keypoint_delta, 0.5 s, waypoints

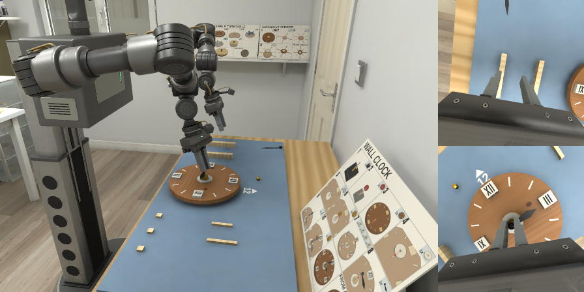R -46 474 899, 29 94 -19, -54 0 -84, 14. L 16 446 1230, 32 95 -7, -21 0 -98, 41. Camera 566, 0 40 92, 100 0 0

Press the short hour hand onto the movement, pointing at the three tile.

R500515499492500489507500512 L500500500
